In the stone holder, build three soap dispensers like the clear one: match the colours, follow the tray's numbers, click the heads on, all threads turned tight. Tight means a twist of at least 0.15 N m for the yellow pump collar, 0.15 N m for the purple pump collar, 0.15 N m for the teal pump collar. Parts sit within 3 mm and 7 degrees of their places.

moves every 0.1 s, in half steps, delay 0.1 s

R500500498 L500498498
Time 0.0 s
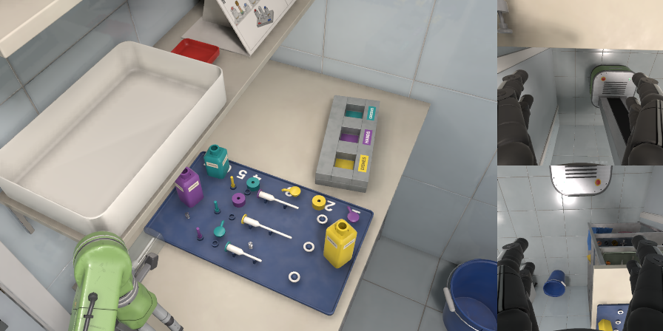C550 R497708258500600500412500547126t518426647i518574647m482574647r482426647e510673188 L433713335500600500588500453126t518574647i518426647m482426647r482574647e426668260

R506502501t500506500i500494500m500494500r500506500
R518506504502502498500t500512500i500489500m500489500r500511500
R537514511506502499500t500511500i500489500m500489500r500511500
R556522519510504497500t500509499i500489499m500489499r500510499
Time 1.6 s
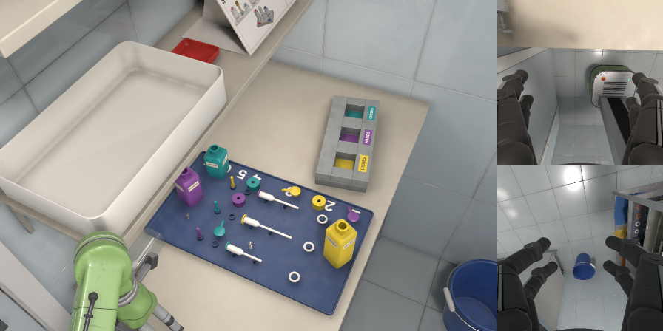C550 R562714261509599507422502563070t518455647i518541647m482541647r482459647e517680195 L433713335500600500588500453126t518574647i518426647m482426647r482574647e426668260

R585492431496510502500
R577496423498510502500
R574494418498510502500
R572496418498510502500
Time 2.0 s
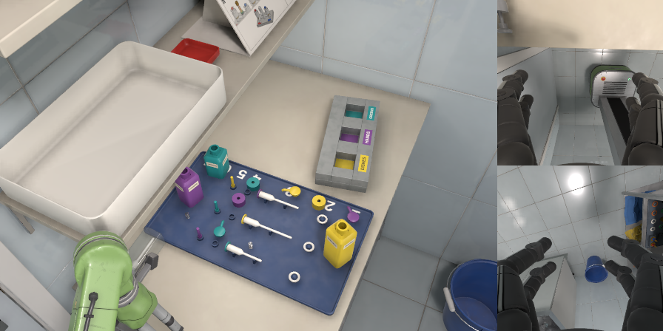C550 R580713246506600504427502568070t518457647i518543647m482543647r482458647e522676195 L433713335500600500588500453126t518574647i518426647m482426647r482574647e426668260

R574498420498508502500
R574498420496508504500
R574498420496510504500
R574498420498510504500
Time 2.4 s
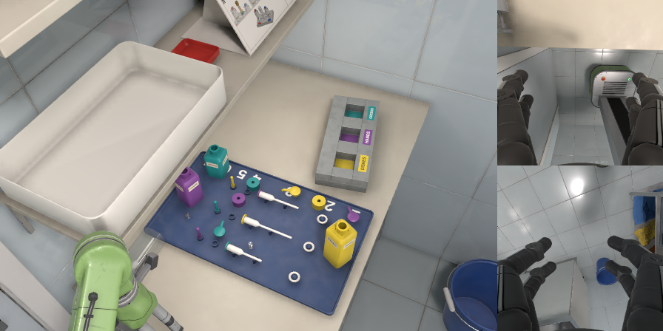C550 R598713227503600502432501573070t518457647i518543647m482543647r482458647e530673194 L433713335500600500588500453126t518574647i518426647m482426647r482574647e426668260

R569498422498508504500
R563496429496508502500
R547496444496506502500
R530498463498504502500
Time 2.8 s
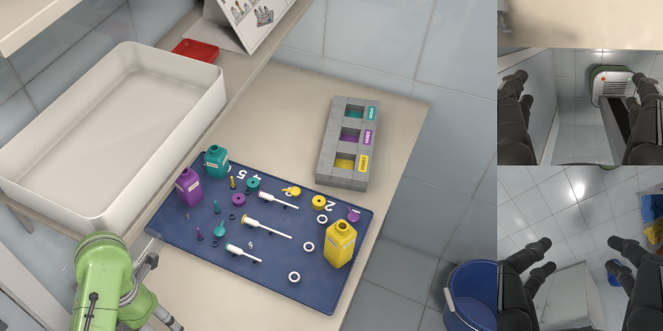C550 R611713213500600500436500577070t518457647i518543647m482543647r482458647e540670192 L433713335500600500588500453126t518574647i518426647m482426647r482574647e426668260

R514498481
R505498494
hold
hold
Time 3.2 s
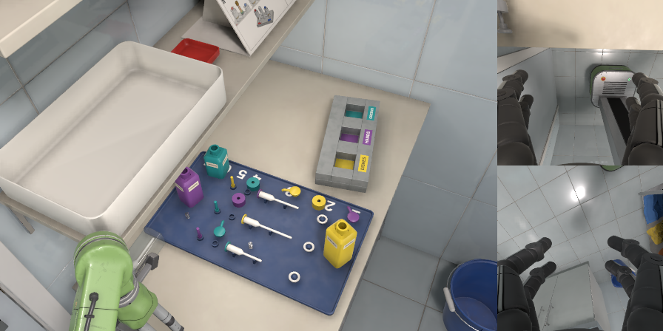C550 R614713210499600500437500578070t518457647i518543647m482543647r482458647e542670192 L433713335500600500588500453126t518574647i518426647m482426647r482574647e426668260

hold
R498498498
hold
B501497504
B504492510
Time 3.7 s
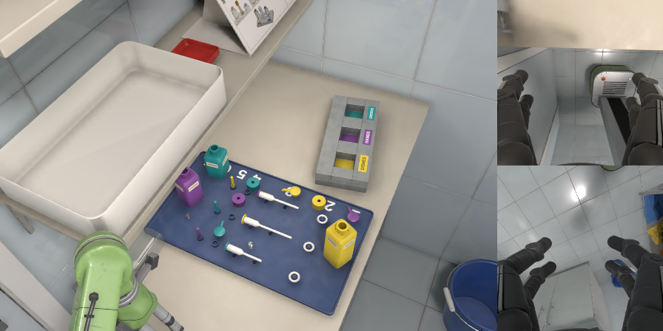C550 R614712211500600500437500577070t518457647i518543647m482543647r482458647e542670192 L432713335500600500588500453126t518574647i518426647m482426647r482574647e426668260

B507487518
B510482525
B512477532
B515472538
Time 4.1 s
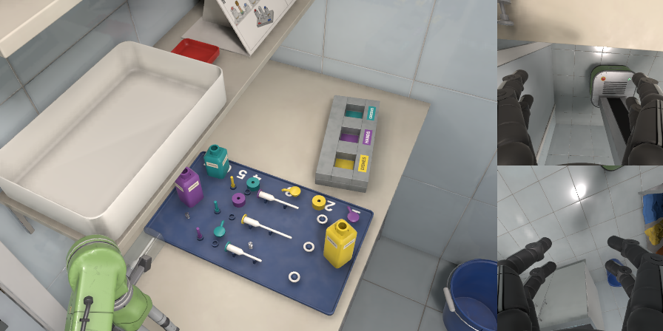C550 R618712220500600500432500574070t518457647i518543647m482543647r482458647e547670196 L430713333500600500591500459126t518574647i518426647m482426647r482574647e428668259

B518467544
B521463550
B523459556
B525456562
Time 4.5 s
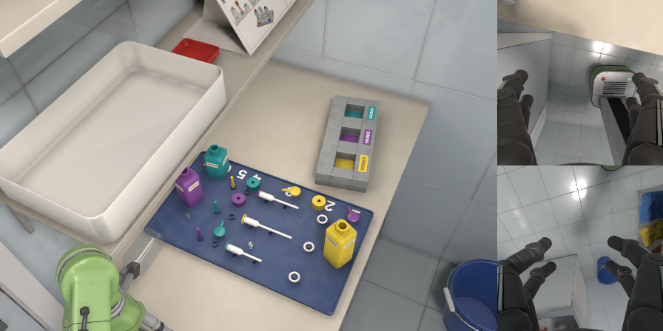C550 R630712242500600500423500564070t518457647i518543647m482543647r482458647e561670208 L428713329500600500596500471126t518574647i518426647m482426647r482574647e435668255

B527453567
B529450571
B531447574
B532444577
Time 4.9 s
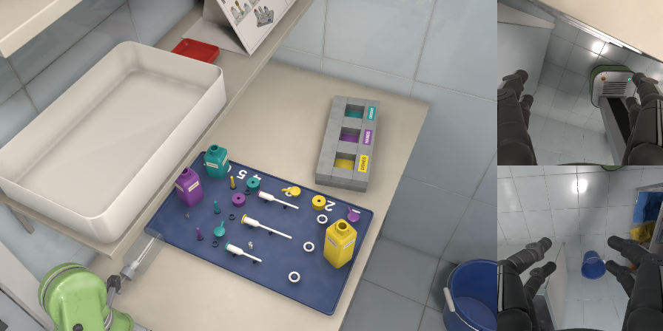C550 R639712278500600500412500547070t518457647i518543647m482543647r482458647e578670230 L424713322500600500600500491126t518574647i518426647m482426647r482574647e446668251

B534442580
B535441582
B536441584
B536440585
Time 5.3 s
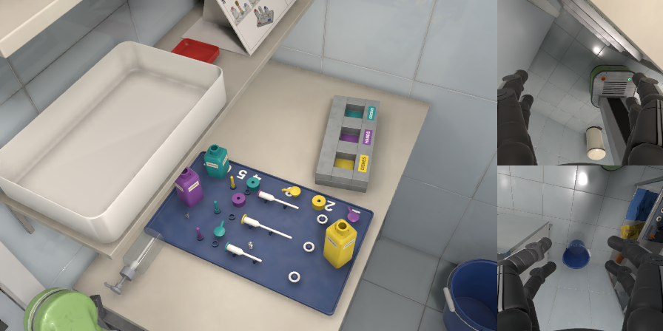C550 R641713327500600500402500521070t518457647i518543647m482543647r482458647e597670268 L423713311500600500598500519126t518574647i518426647m482426647r482574647e464668249

B536439586
B536439586
B536441584
B535441583
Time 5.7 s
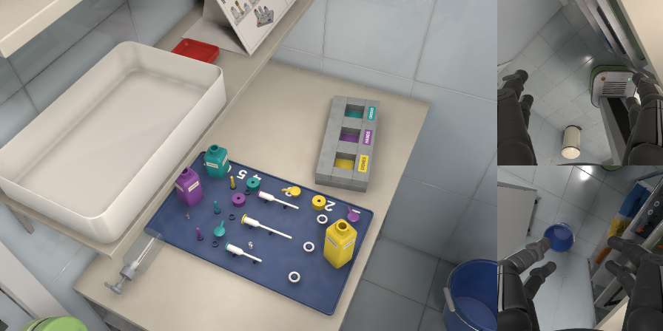C550 R630713373500600500400500495070t518457647i518543647m482543647r482458647e602670304 L423713302500600500590500543126t518574647i518426647m482426647r482574647e478668252

B534442581
B533444579
B532447575
B530449572
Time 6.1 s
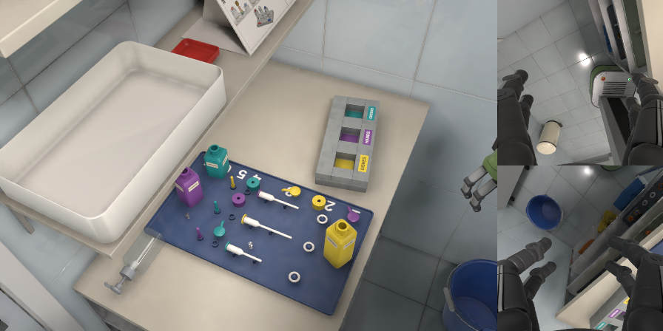C550 R610713411500600499404500472070t518457647i518543647m482543647r482458647e599670337 L425713293500600500578500563126t518574647i518426647m482426647r482574647e491668257

B527451567
B525454563
B523459558
Re498494496 B521463553
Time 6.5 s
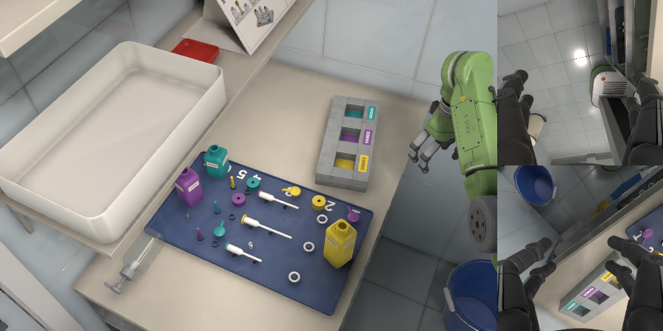C550 R591713435500600499410500456070t518457647i518543647m482543647r482458647e593670357 L429713287500600500566500575126t518574647i518426647m482426647r482574647e499668262

B519466546
B516470540
R500498496 B513476534
B510481527
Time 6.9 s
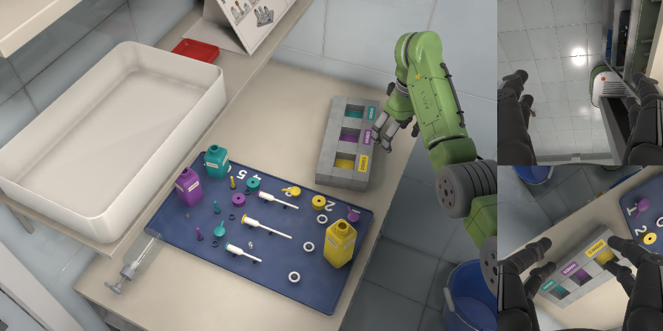C550 R571713453500600499418500443070t518457647i518543647m482543647r482458647e583669379 L432713283500600500554500584126t518574647i518426647m482426647r482574647e506668269

B508485520
B505490513
hold
hold
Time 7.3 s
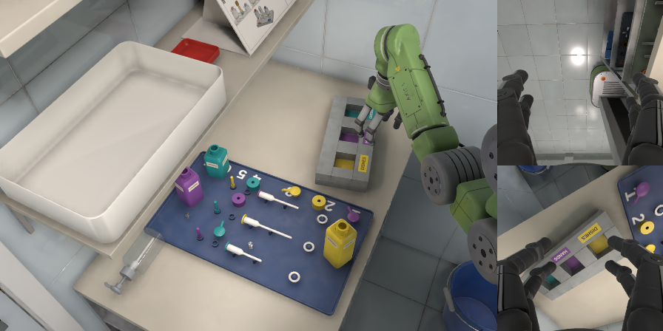C550 R564713457500600500420500440070t518457647i518543647m482543647r482458647e580669383 L433713282500600500550500586126t518574647i518426647m482426647r482574647e507668271

hold
hold
hold
hold
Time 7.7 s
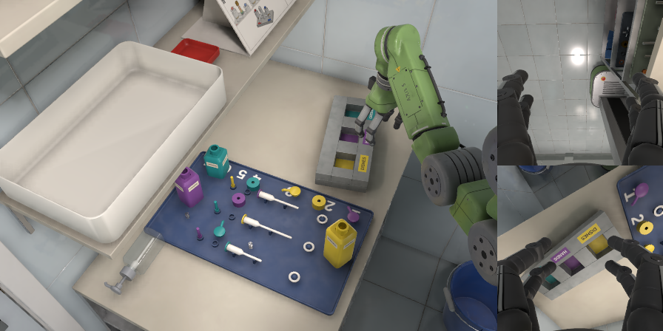C550 R565712456500600500420500440070t518457647i518543647m482543647r482458647e580669384 L433713281500600500551500586126t518574647i518426647m482426647r482574647e507668271

hold
R502492498e500492500 L502490498e500492500
R502476498e500478500 L502476496e500478500
R502462496e500464502 L502464496e498464500
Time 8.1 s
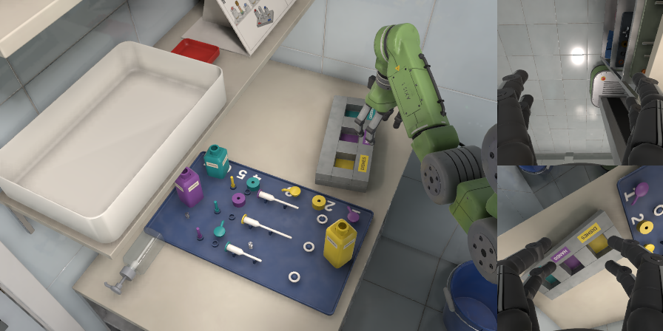C550 R565712457500600500420500440070t518457647i518543647m482543647r482458647e580669384 L433712281500600500551500586126t518574647i518426647m482426647r482574647e507667271

R502460496e500462502 L502462498e498462500
R502468498e500470502 L502470498e498470500
hold
hold
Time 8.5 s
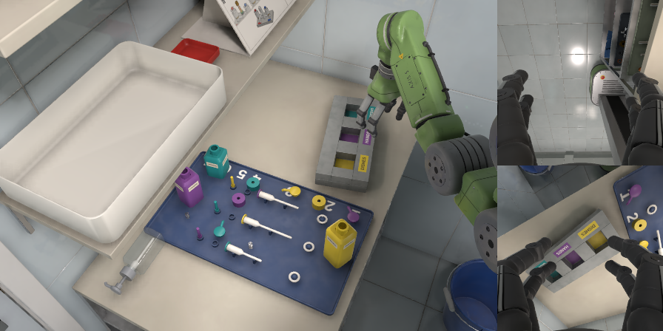C550 R565704456500600500420500440070t518457647i518543647m482543647r482458647e580662384 L433705281500600500551500586126t518574647i518426647m482426647r482574647e507660271

L500498500
hold
hold
R493500489
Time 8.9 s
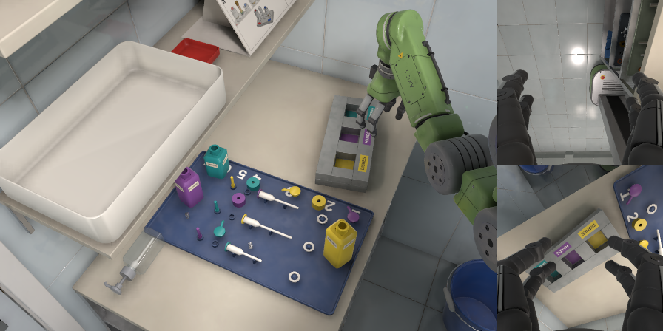C550 R565705457500600500420500440070t518457647i518543647m482543647r482458647e580661384 L433705281500600500551500586126t518574647i518426647m482426647r482574647e507660271

R480502478502500498500
R461504462504500496500
R444508449505500494500
R430512435505500492500
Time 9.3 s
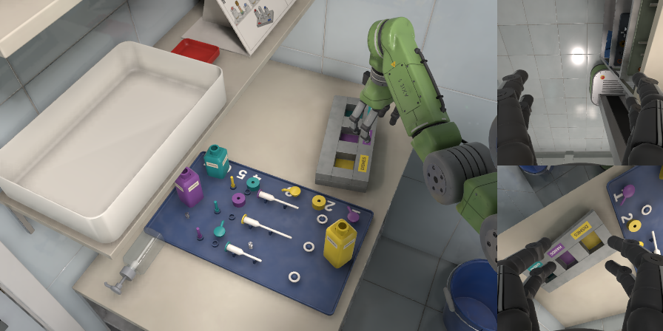C550 R557706450503600502420504440070t518457647i518543647m482543647r482458647e578664378 L433705281500600500551500586126t518574647i518426647m482426647r482574647e507660271

R422512429505500492500
R420512426505500492500
R422514427505500492500
R422516427507500495500
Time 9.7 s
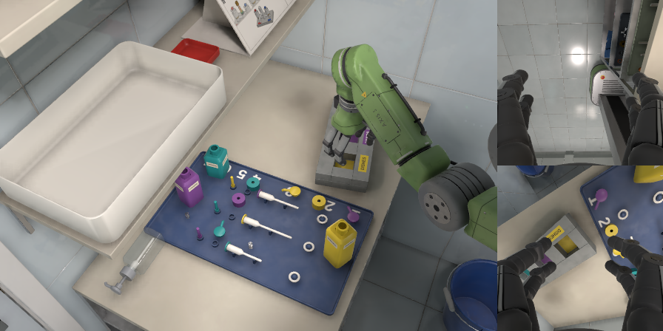C550 R542708436509599506420511441070t518457647i518543647m482543647r482458647e576667371 L433705281500600500550500586126t518574647i518426647m482426647r482574647e507660271

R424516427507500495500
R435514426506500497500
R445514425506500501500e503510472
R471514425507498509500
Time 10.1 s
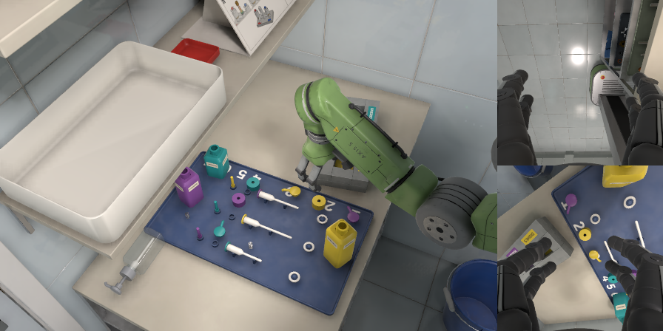C550 R525712419513598513421518442070t518457647i518543647m482543647r482458647e575671363 L433705281500600500551500586126t518574647i518426647m482426647r482574647e507660271

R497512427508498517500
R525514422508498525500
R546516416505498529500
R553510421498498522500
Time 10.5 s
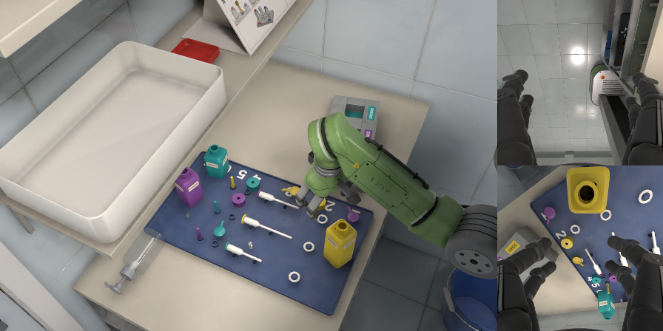C550 R528715402497598519419509441070t518457647i518543647m482543647r482458647e592678349 L433705281500600500551500586126t518574647i518426647m482426647r482574647e507660271

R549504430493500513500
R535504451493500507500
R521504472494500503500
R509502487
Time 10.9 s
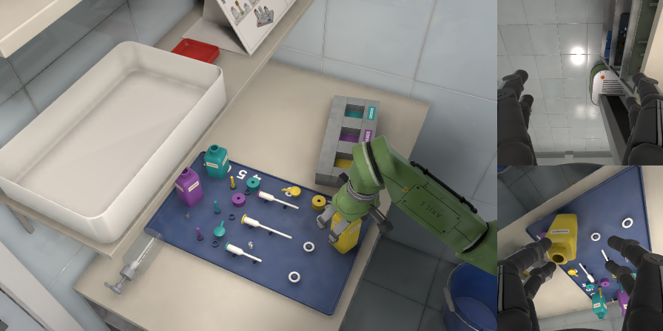C550 R536716390490598515419500441070t518457647i518543647m482543647r482458647e604678341 L433705281500600500550500586126t518574647i518426647m482426647r482574647e507660271

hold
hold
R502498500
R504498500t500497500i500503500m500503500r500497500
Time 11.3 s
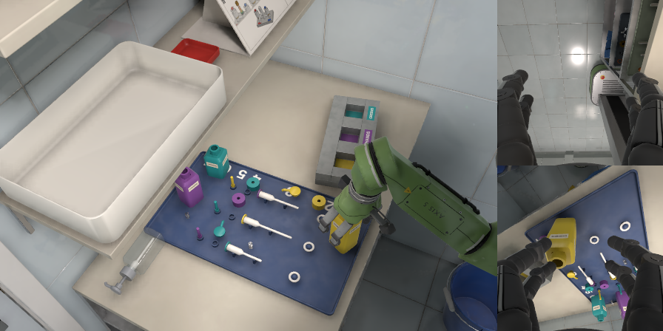C550 R536717390490598514419500441070t518457647i518543647m482543647r482458647e604678341 L433705281500600500551500586126t518574647i518426647m482426647r482574647e507660271

R508500503504506502500r500496500
R509502509508512505500i500503500m500503500
R515502513511520507500
R520504518515526509500
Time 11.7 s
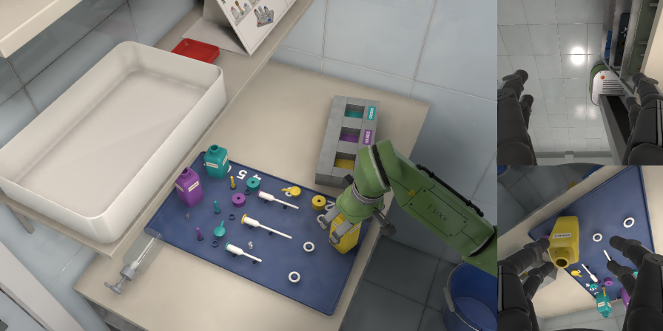C550 R537717391488598518416500446075t518454647i518545647m482546647r482454647e606679340 L433705281500600500551500586126t518574647i518426647m482426647r482574647e507660271

R522506518515526509500
R521510516513524507500
R510524517510516503500
R500542518506506501500
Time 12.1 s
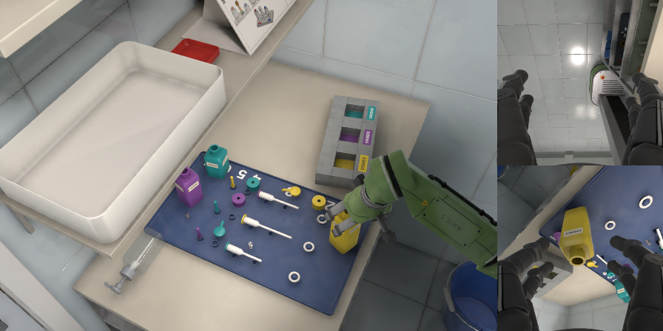C550 R541719395487595530407500462076t518454647i518546647m482546647r482454647e611680337 L433705281500600500551500586126t518574647i518426647m482426647r482574647e507660271

R496556522502502500500
R494562522
R494550518
R499530510
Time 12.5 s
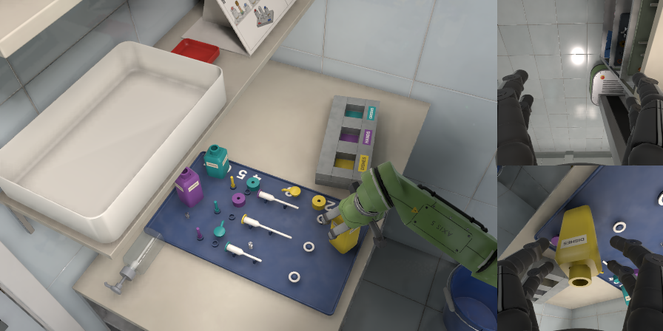C550 R540731400488594531407500464076t518454647i518546647m482546647r482454647e610684336 L433705281500600500551500586126t518574647i518426647m482426647r482574647e507660271

R502512504
hold
hold
Rt500503500i500498500m500498500r500503500
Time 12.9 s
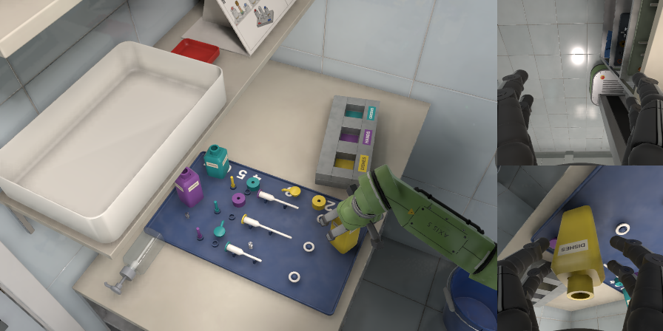C550 R539733401488594532407500464076t518454647i518546647m482546647r482454647e609685336 L433705281500600500551500586126t518574647i518426647m482426647r482574647e507660271

Rt500508500i500492500m500492500r500508500
Rt500512500i500488500m500488500r500512500
Rt500512500i500488500m500488500r500512500
Rt500502500i500497500m500497500r500503500
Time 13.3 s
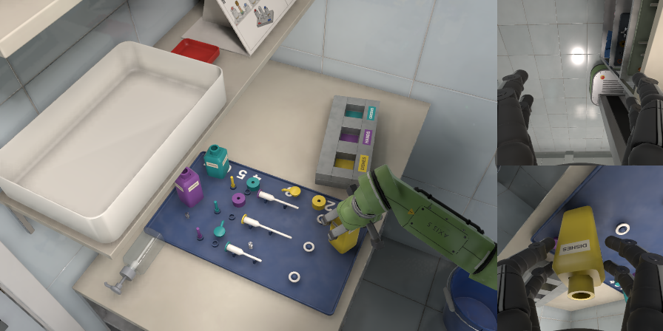C550 R539733401488594532407500464055t518465647i518536647m482536647r482464647e609685336 L433705281500600500551500586126t518574647i518426647m482426647r482574647e507660271

R502500498t500509498i500487497m500487497r500513497
Rt500516496i500478494m500477494r500522494
Rt500519495i500474493m500473493r500526493
Rm500475493
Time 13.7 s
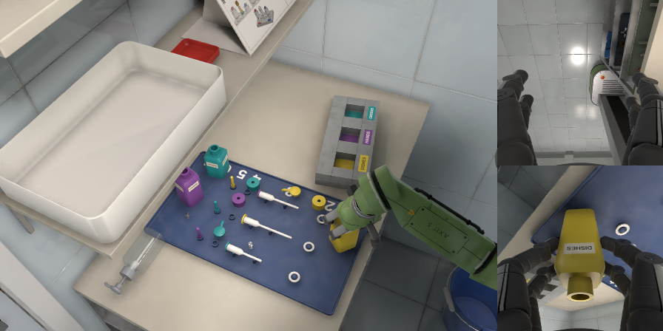C550 R539734401488594532407500464045t518469646i518530646m482531646r482470646e609685336 L433705281500600500551500586126t518574647i518426647m482426647r482574647e507660271

Ri500477494m500477494r500523494
Rt500515497i500480495m500480495r500521495
Rt500513497i500482496m500481496r500519496
Rt500512497i500483496m500483496r500517496
Rt500510497i500485496m500484496r500515496
Rt500509498i500487497m500486497r500513497
R504498500t500508498i500488497m500487497r500512497
Rt500509498i500487497r500513497
Rt500510498i500486497m500485497r500515497
Rt500511497i500485496m500484496r500516496
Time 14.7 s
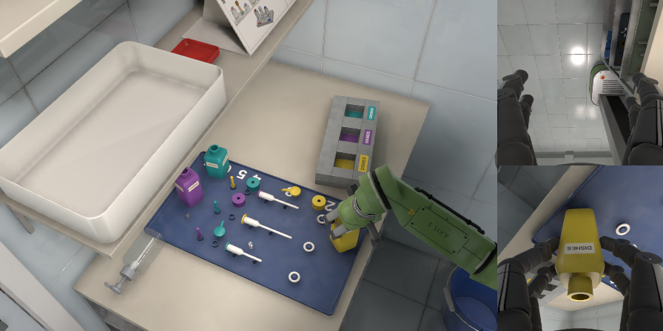C550 R540733401488594532407500464046t518469646i518531646m482531646r482469646e609685336 L433705281500600500551500586126t518574647i518426647m482426647r482574647e507660271

Ri500484496
hold
R502492498
R502480500
R493468507500498496500
R478462520499498492500
R460466539497496484500
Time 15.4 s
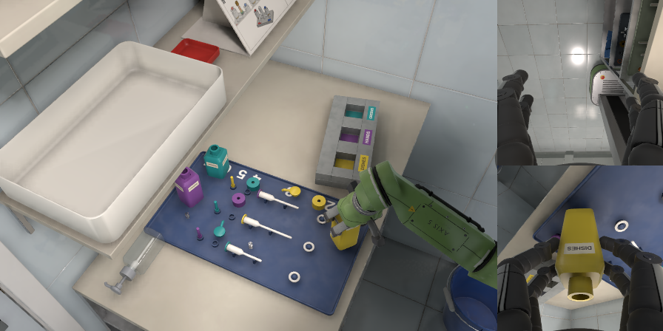C550 R539730402489594532407501463046t518469646i518531646m482531646r482469646e608684337 L433705281500600500551500586126t518574647i518426647m482426647r482574647e507660271

R440472561496494476500
R433478572495490471500
R439480575494486473500
R461484575496482482500
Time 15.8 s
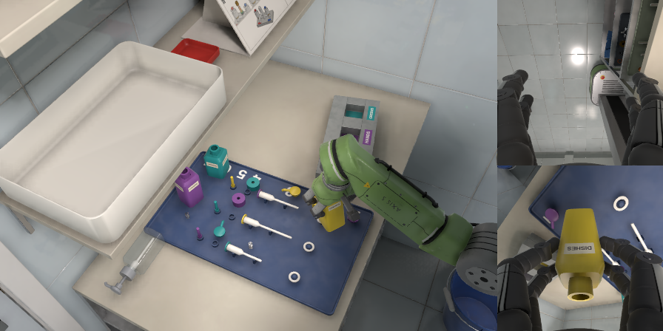C550 R528724413503596529410515459046t518469646i518531646m482531646r482469646e587684352 L433705281500600500550500586126t518574647i518426647m482426647r482574647e507660271

R493484574497478494500
R522484568498472504500
R538484566497466510500
R546486563497464514500
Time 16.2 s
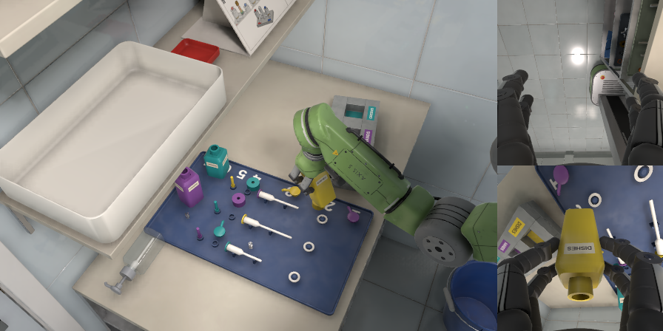C550 R525720430503596526421519441046t518469646i518531646m482531646r482469646e577681363 L432705281500600500551500586126t518574647i518426647m482426647r482574647e507660271

R549488561495464514500
R549492557495464512500
R551492557495464512500
R557494553495464512500
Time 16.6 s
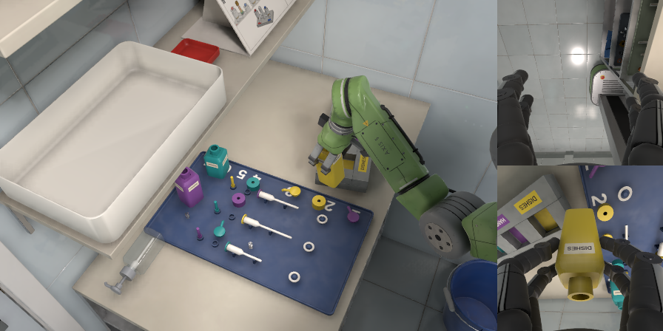C550 R534718442489597521436510424046t518469646i518531646m482531646r482469646e579681366 L433705281500600500550500586126t518574647i518426647m482426647r482574647e507660271

R564496550495464512500
R568498542497464512500
R571498535499466514500
R562498524501472512500
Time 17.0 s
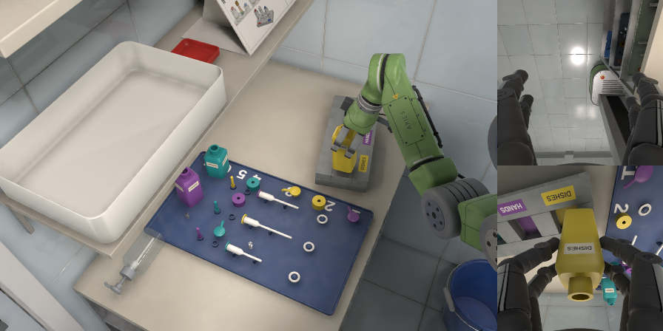C550 R548718454474596512461501408046t518469646i518531646m482531646r482469646e582678375 L433705281500600500550500586126t518574647i518426647m482426647r482574647e507660271

R545498512503480508500
R526500502504490504500
hold
R502498498
